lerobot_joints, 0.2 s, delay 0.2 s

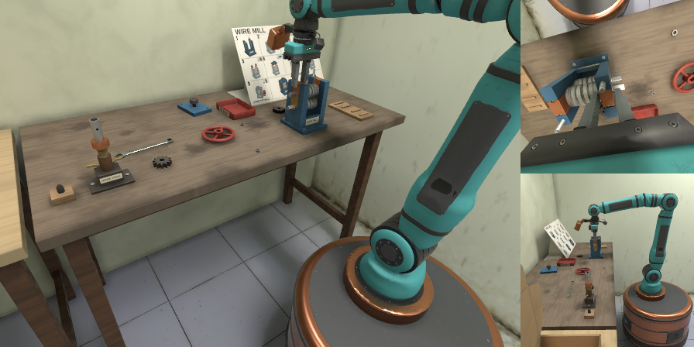R joints -28 -12 112 -1 80 3, 477 218 961, 1 0 -100, -42 91 -1, 27. Base. Camera -460 533 1257, 81 -18 -55, -18 -98 4
{"j1.pos": -27.9, "j2.pos": -12.3, "j3.pos": 111.7, "j4.pos": -0.6, "j5.pos": 80.0, "j6.pos": 3.0, "grip.pos": 25, "forward.pos": 0.0, "left.pos": 0.0, "turn_left.pos": 0.0}

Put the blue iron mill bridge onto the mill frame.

{"j1.pos": -29.1, "j2.pos": -10.8, "j3.pos": 106.8, "j4.pos": -0.4, "j5.pos": 83.4, "j6.pos": -7.2, "grip.pos": 25, "forward.pos": 0.1, "left.pos": 0.0, "turn_left.pos": 0.0}
